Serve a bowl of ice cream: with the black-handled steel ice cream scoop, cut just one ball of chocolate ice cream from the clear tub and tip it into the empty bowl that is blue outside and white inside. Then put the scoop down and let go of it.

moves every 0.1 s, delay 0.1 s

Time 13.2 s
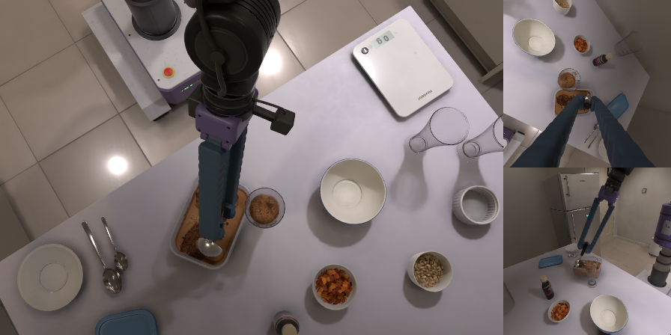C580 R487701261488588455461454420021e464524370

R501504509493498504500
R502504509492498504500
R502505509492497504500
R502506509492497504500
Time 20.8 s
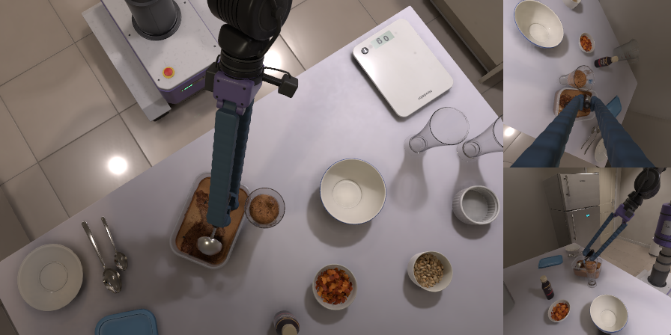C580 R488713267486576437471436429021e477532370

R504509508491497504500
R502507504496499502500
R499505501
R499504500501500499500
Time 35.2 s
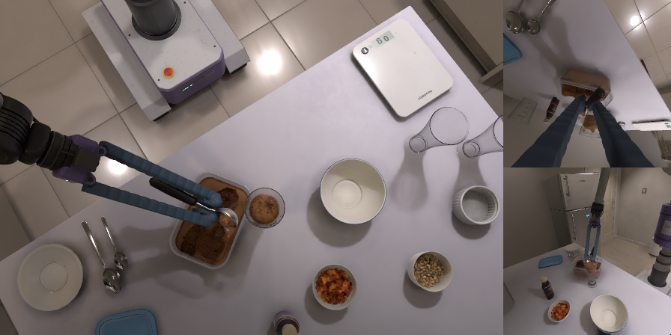C580 R481728267572565475530504595007e406557333

R501512502503505499500
R501510502502504499500
R500505501
hold
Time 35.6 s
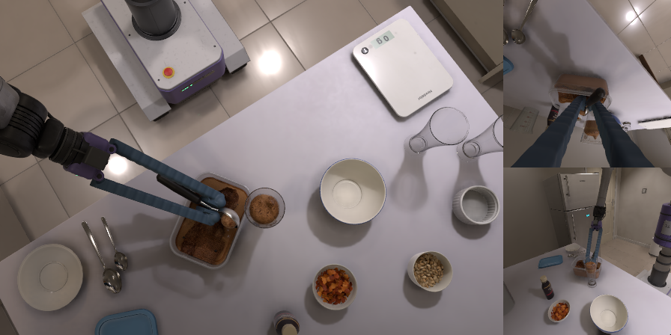C580 R481733267571565473536500593007e407561332

R500498501
R500498501
R500499501500500500520
hold
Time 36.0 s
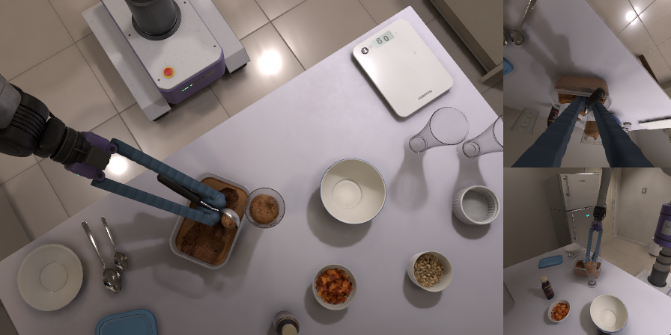C580 R481733268571565473536500593009e407561332

hold
hold
R500497500
R501489500
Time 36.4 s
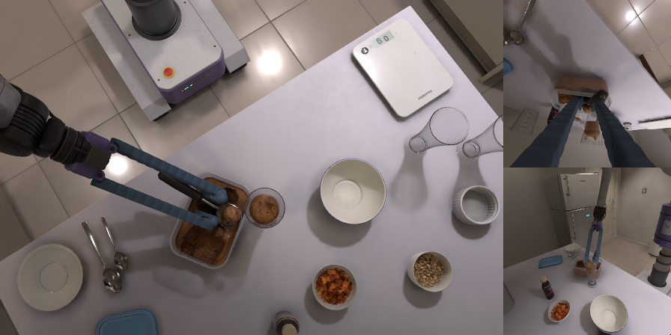C580 R481733267571565473536500593028e407561332

R502480500500500500505
R501473501
R496469502500500500513
R485466506
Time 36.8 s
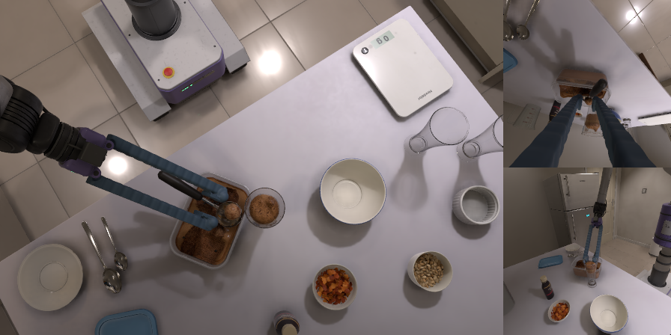C580 R481723267570565472536500593044e407552336

R475464511501500500511
R470464513
R472468512500499500505
R478475509
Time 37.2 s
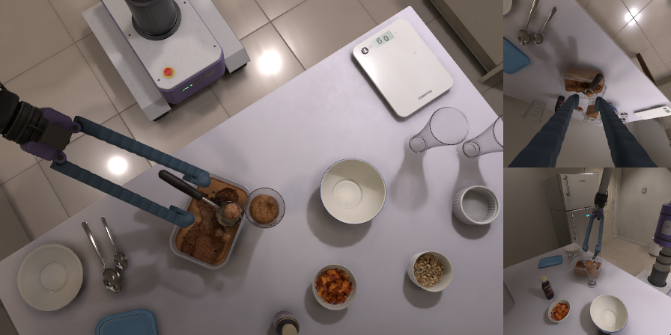C580 R470709272570565472537501593060e400539344

R485482506
R492491504
hold
hold
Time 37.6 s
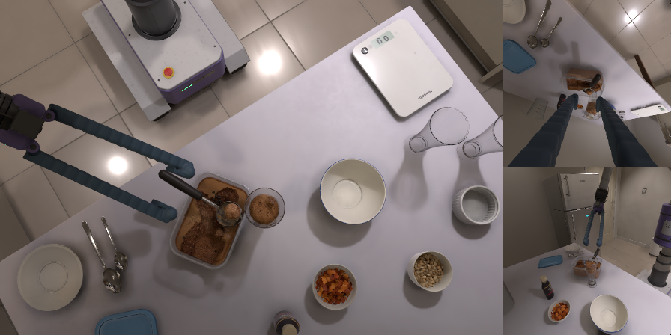C580 R466704274570565472536500593060e397535347

hold
R496499503497498500500
R491500507493496501503
R486501511488494501500
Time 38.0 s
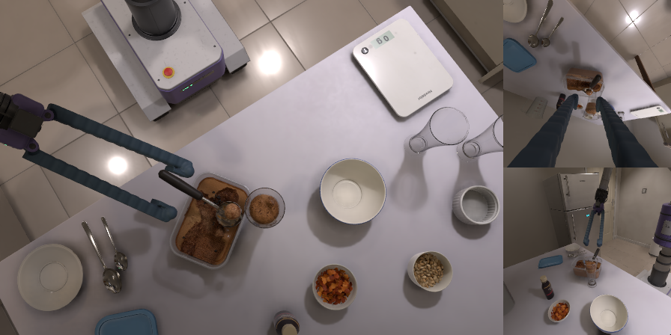C580 R464705275571565471533505594063e395536347

R483501514485493502500
R482502515484492502500
R483501515484492502500
R484502515484493503500
